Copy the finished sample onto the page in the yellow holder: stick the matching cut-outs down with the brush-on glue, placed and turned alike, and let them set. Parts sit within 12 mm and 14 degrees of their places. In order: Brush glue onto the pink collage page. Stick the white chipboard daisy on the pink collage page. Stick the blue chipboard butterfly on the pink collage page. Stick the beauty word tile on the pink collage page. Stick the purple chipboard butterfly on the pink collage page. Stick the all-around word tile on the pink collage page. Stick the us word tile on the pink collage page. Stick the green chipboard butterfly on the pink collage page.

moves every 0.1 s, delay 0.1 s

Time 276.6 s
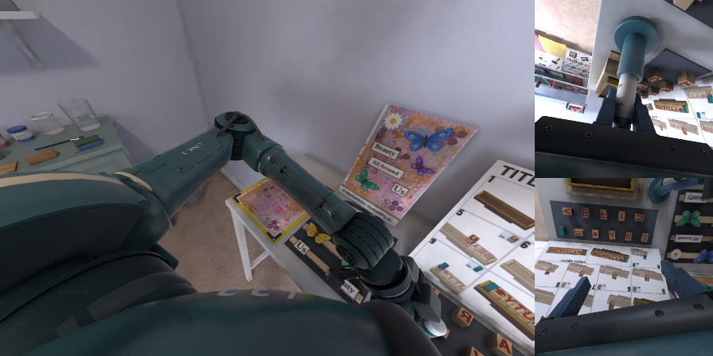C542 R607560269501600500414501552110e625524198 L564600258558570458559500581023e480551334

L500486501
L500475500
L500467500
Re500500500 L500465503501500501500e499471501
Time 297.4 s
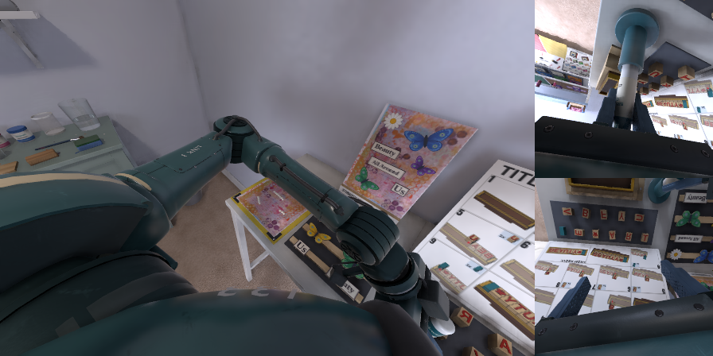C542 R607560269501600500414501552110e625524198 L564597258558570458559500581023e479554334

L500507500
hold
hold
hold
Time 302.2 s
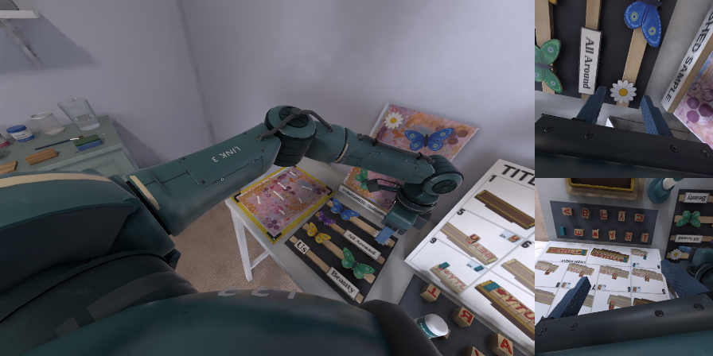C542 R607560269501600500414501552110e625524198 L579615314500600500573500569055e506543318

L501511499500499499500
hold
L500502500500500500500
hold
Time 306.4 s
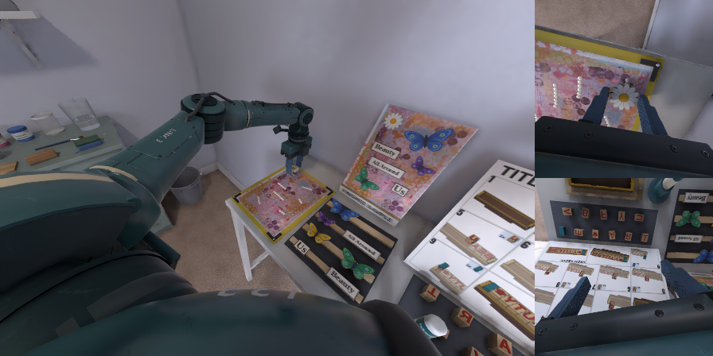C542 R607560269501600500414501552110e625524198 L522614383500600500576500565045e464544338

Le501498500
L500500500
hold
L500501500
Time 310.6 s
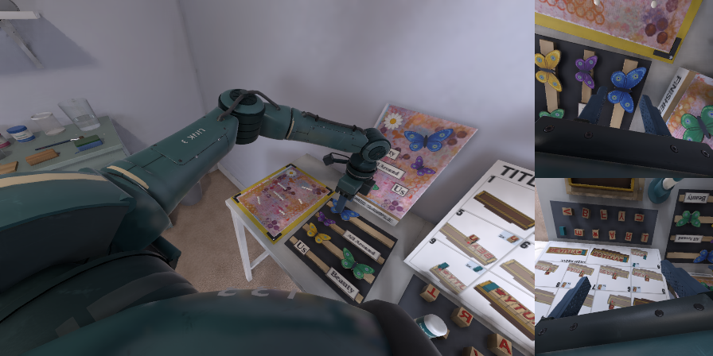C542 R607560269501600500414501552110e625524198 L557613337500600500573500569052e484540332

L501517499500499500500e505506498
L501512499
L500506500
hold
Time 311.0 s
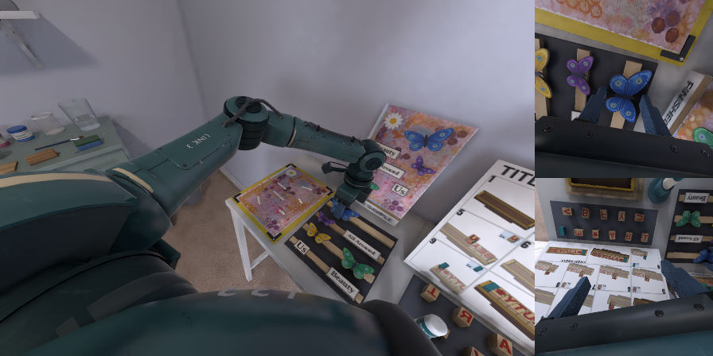C542 R607560269501600500414501552110e625524198 L558620336500600500572500570052e486543332

hold
L500500500500500500480
hold
hold
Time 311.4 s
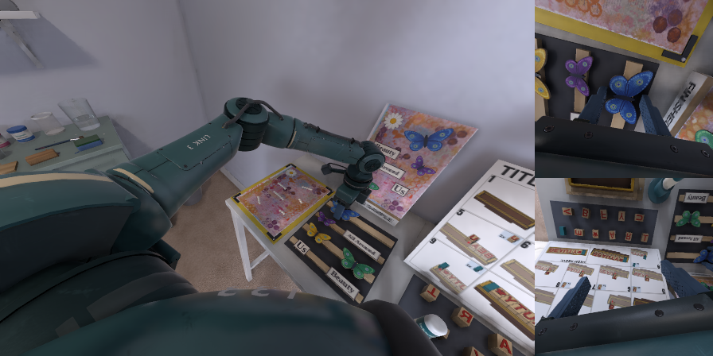C542 R607560269501600500414501552110e625524198 L558621336500600500572500570049e486544332

hold
hold
L500496500
L500492500500500500493
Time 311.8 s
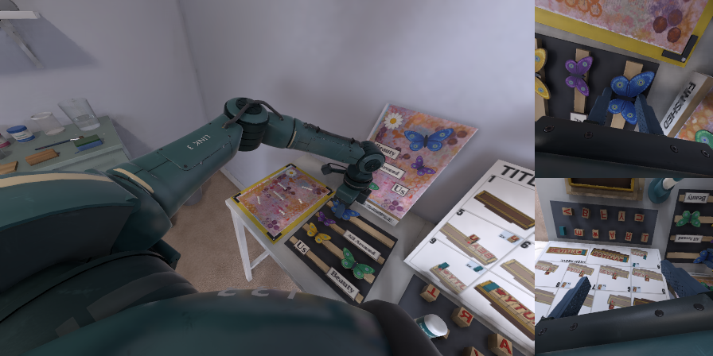C542 R607560269501600500414501552110e625524198 L558621336500600500572500570038e486544332

L500485500
L500482500500500500504
L500484500
L500489500
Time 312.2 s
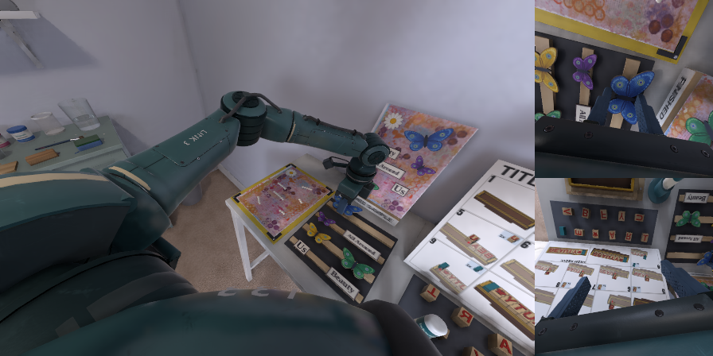C542 R607560269501600500414501552110e625524198 L558614336500600500572500569037e485541332

L500495500
hold
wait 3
L496500504500498500500
L491500510500496500500
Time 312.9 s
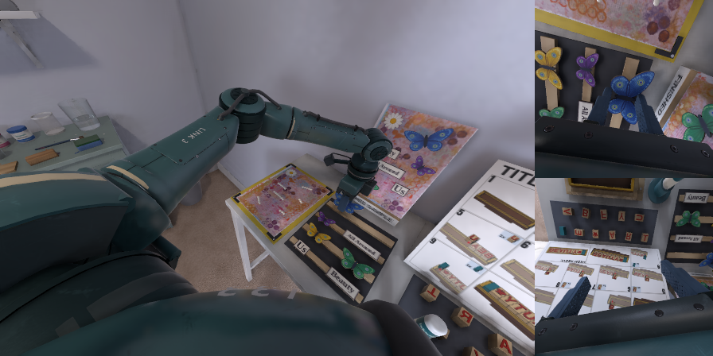C542 R607560269501600500414501552110e625524198 L558612336500600500572500569037e485539332

L482501520500493500500
L474502528500489501500e478496508
L467502534500486501500
L464502538500485500500
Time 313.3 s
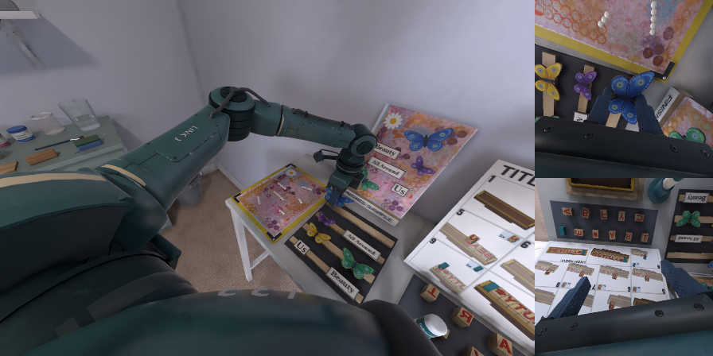C542 R607560269501600500414501552110e625524198 L550613344500600500564500577037e478539335

L465503537500485500500
L469505533500487500500
L478510523501491500500
L487516514501494500500e494504501
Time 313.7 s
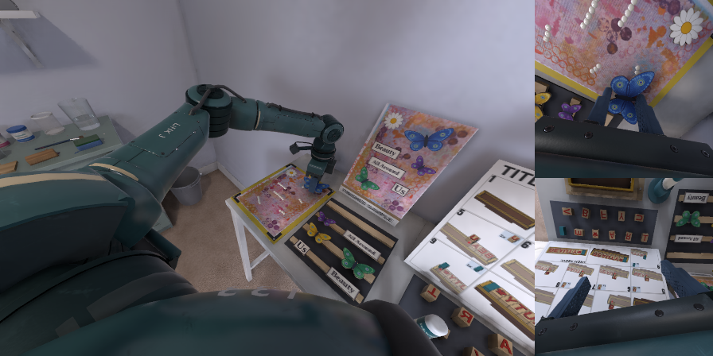C542 R607560269501600500414501552110e625524198 L536614359500600500547500588037e467540338

L495517506
L499514502
L500509500
L500503500
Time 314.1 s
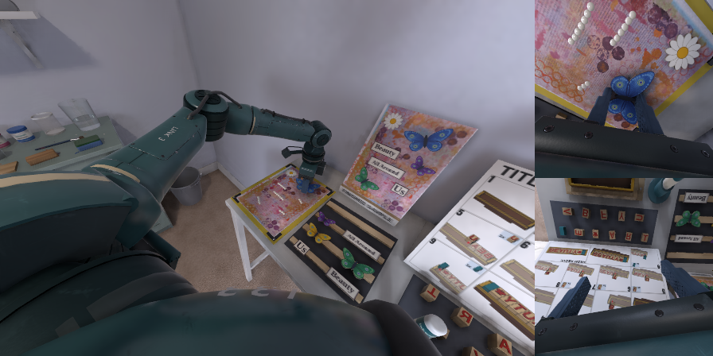C542 R607560269501600500414501552110e625524198 L532621363500600500542500591037e465543338

hold
hold
L500500500500500500510
L500500500500500500507
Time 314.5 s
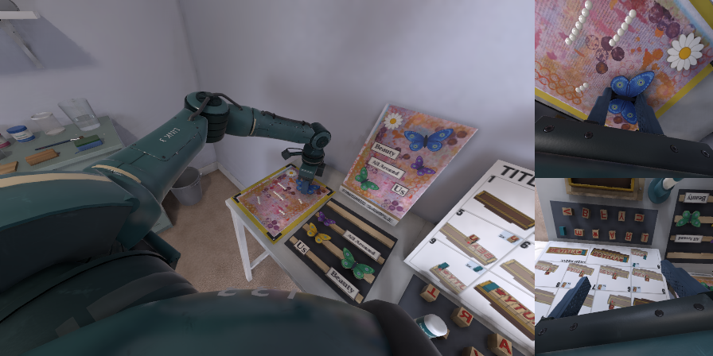C542 R607560269501600500414501552110e625524198 L532621363500600501542500591039e466543338

hold
hold
L500496500
L500490500
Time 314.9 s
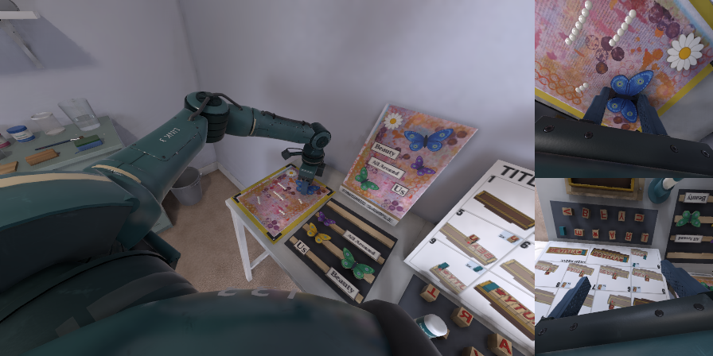C542 R607560269501600500414501552110e625524198 L532621363500600501542500591044e466543338

L501481494
L502473484500502500500
L504476470499504500494
L505488456499506501500e497486499
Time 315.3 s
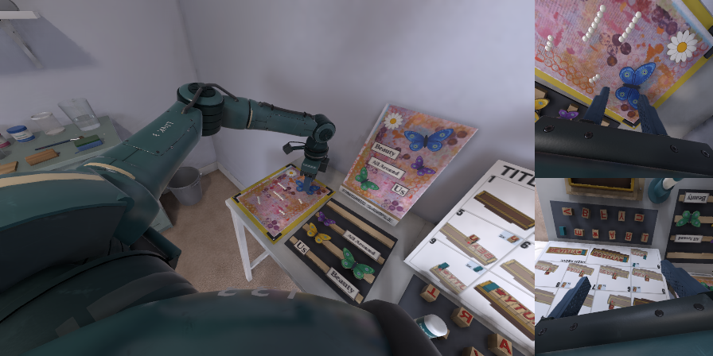C542 R607560269501600500414501552110e625524198 L533612358500600501544499590044e464539339

L506498446500508501500
L506501444500508500500
L506500443499508500500
L506501444499508500500
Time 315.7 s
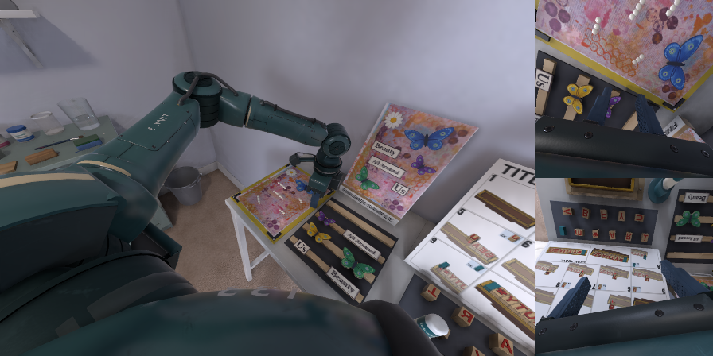C542 R607559269501600500414501552110e625524198 L536610336500600501553499585038e464534338

L507501444499508500500e519497496
L507501444499507500500e521495495
L506500443499507500500e525496493
L506501445500508500500
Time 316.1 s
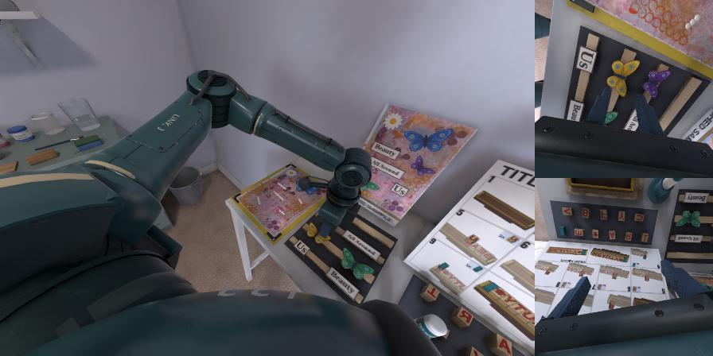C542 R607560269501600500414501552110e625524198 L539611312500600500562500578038e471533337

L506500447500508500500
L506500451499507500500
L505500460499505500500
L503501472499504500500
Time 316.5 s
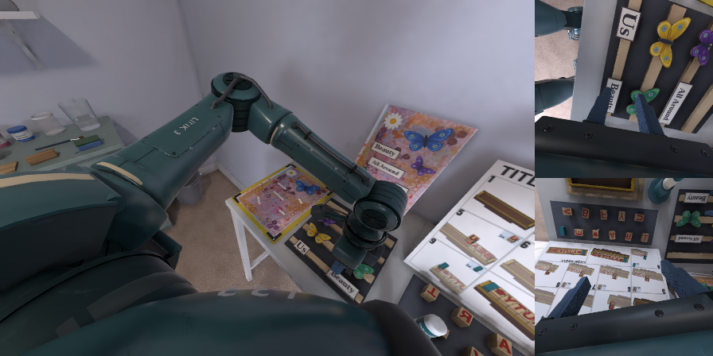C542 R607560269501600500414501552110e625524198 L542611290500600500570500571038e483533333

L501501485
L501500495
L501499499500500500500
L500500500
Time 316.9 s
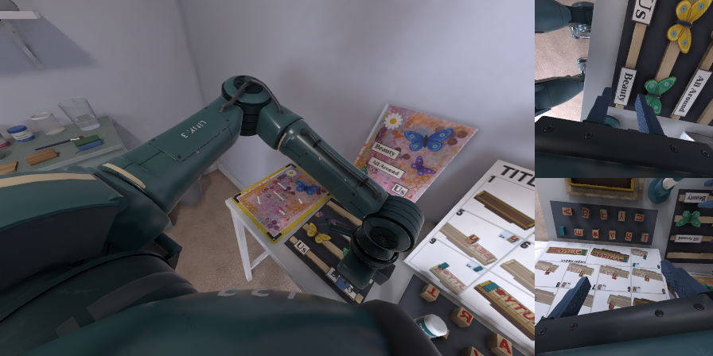C542 R607560269501600500414501552110e625524198 L542612285500600500572500569038e488534330

L500500500
L500502500
L500506500e503500498
L501512500
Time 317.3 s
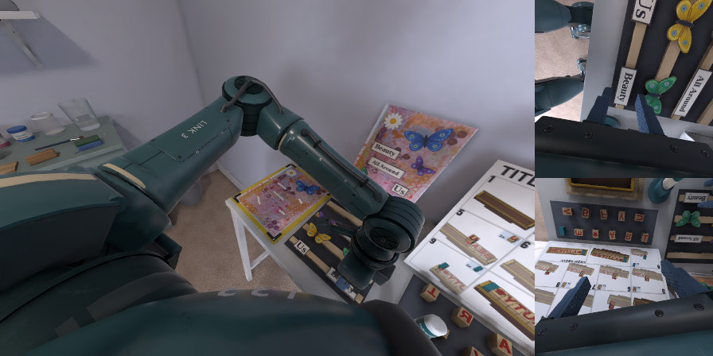C542 R607560269501600500414501552110e625524198 L543612284500600500572500569038e488534330

L501517501
L501518501
L500515501
L500509500
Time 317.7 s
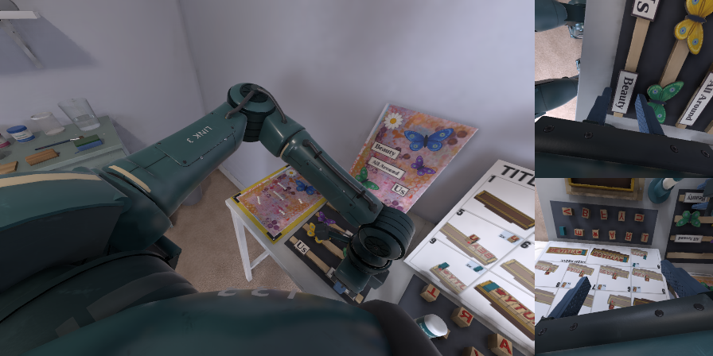C542 R607560269501600500414501552110e625524198 L543619285500600500572500569038e489537330

hold
hold
L500500500500500500484
hold
hold
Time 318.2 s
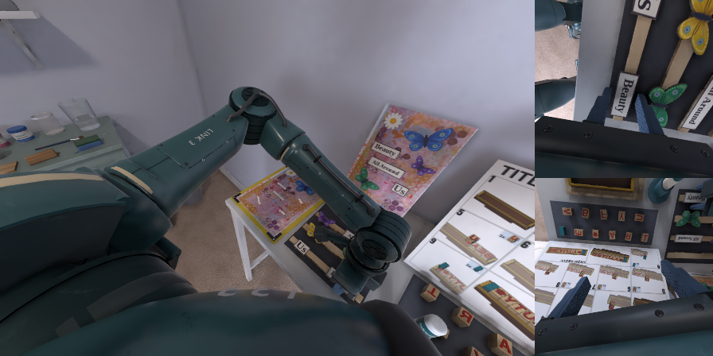C542 R607560269501600500414501552110e625524198 L543620285500600500572500569038e490538330

hold
hold
L500497500
L500492500500500500493
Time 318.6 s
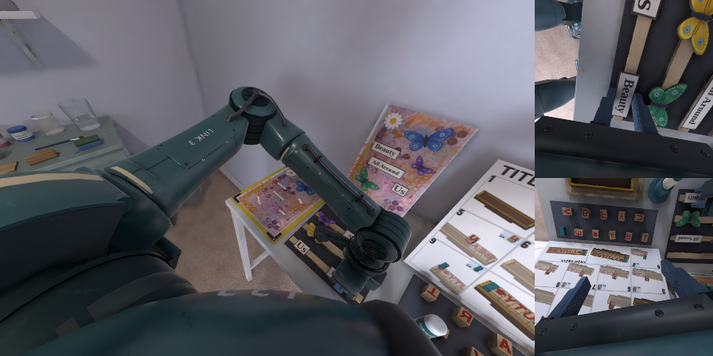C542 R607560269501600500414501552110e625524198 L543620285500600500572500569027e490538330

L500485500500500500504
L500482500
L500484500
L500489500
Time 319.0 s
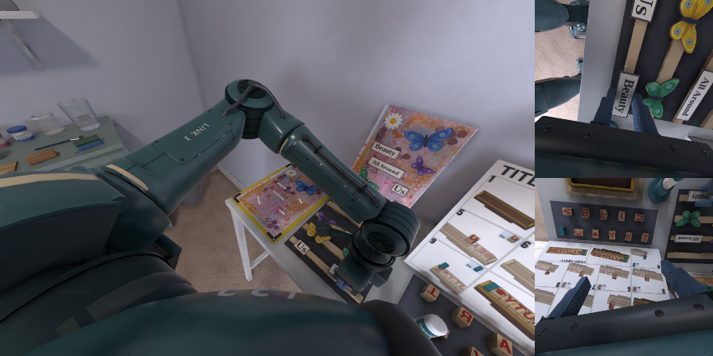C542 R607560269501600500414501552110e625524198 L543614285500600500572500569027e489536330

hold
hold
hold
L498500506
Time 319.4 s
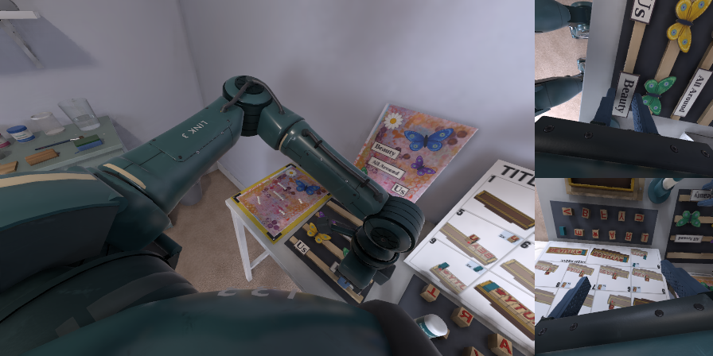C542 R607560269501600500414501552110e625524198 L543612285500600500572500569027e488534330

L495500513
L491501524
L487501533e472496512
L484501542500501500500e467495512
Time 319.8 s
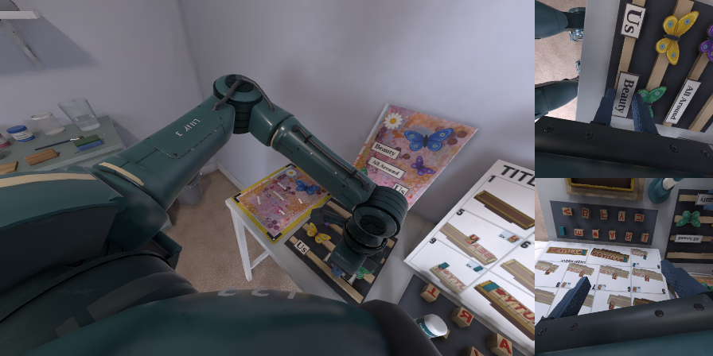C542 R607560269501600500414501552110e625524198 L540612292500600500572500569027e483534332

L482501546
L481501547
L482501548501501500500
L482501548
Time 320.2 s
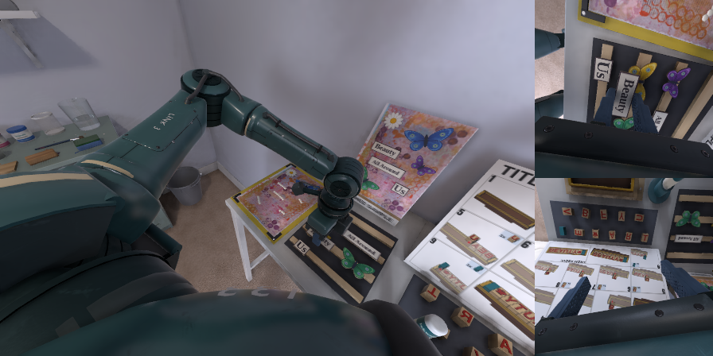C542 R607560269501600500414501552110e625524198 L532612311500600500573500568027e468533337

L481501548
L481501548e473499502
L482501548500501500500
L482501548
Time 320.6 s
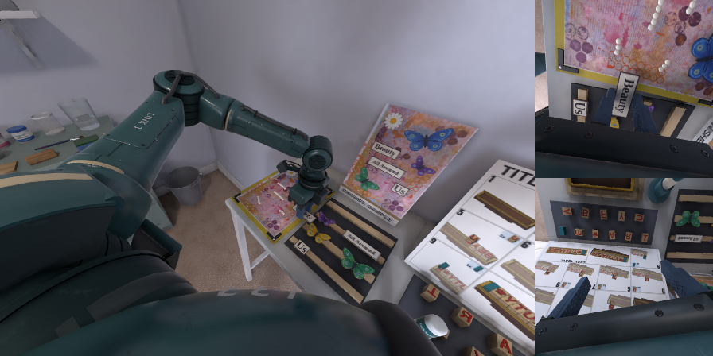C542 R607560269501600500414501552110e625524198 L524613332500600500574500568027e455534339

L481502548
L482501548501501500500
L482501548
L483503544e494503500
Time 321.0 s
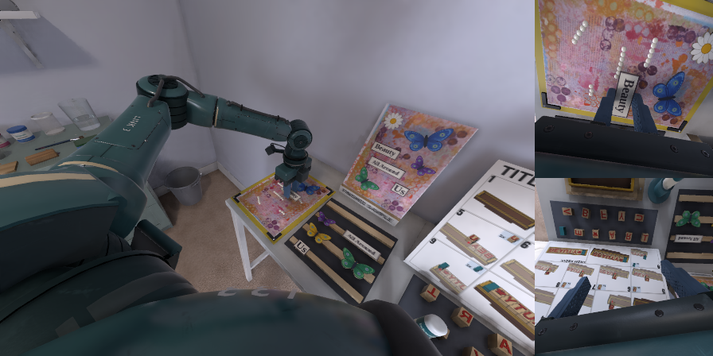C542 R607560269501600500414501552110e625524198 L516614353500600500575500566027e446536339

L485505538e497502500
L490510525
L494515514
L498516506
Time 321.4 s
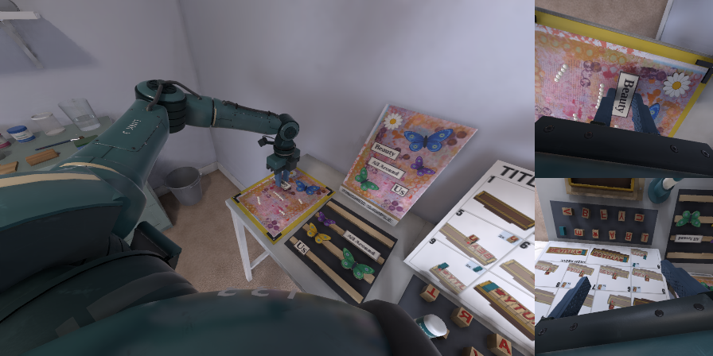C542 R607560269501600500414501552110e625524198 L510617366500600500575500566027e444538339

L500513502
L500508500
hold
hold
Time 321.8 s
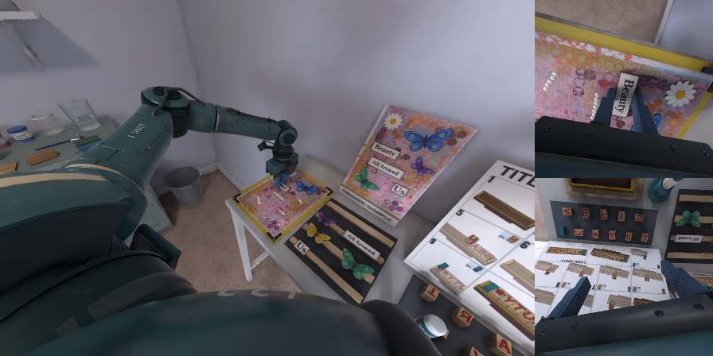C542 R607560269501600500414501552110e625524198 L510622367500600500575500566027e445541339

hold
L501500500500501500510
L500500500500501500506
L500500499500500500500
hold
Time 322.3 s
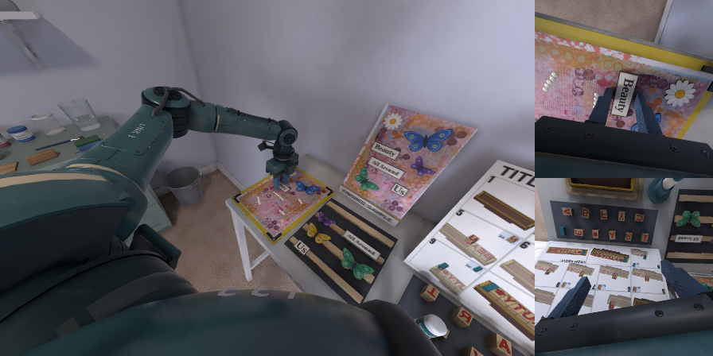C542 R607560269501600500414501552110e625524198 L510622367500600500575500566033e445541339

L500497500
L500491501
L503482497
L508473490
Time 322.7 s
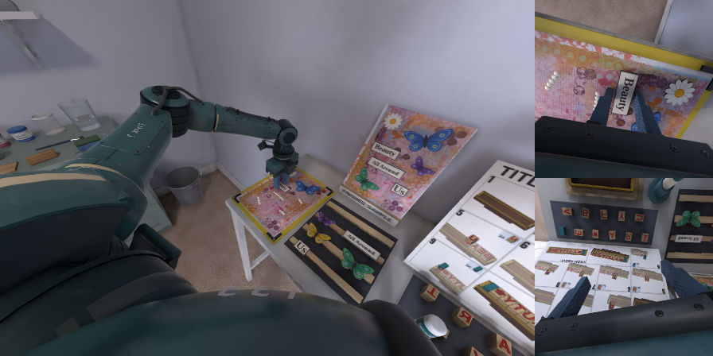C542 R607560269501600500414501552110e625524198 L510620367500600500575500566033e445540339

L516475480500499500509e507486500
L525487468e515488500
L532497460500499500500
L533501459499498500500
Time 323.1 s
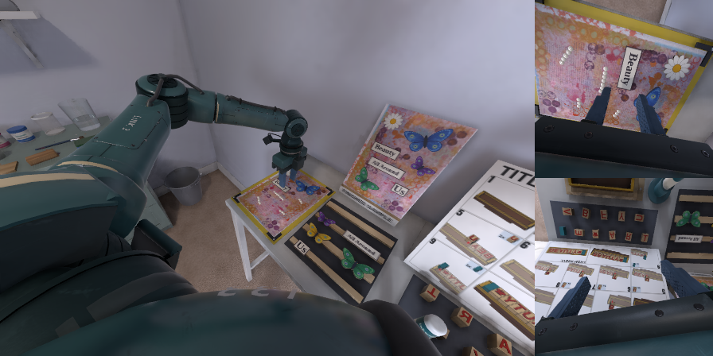C542 R607560269501600500414501552110e625524198 L517611359500600501575500566042e447535339

L533501459
L534501458500499500500e531499498
L532501460500499500500e533496496
L530500463
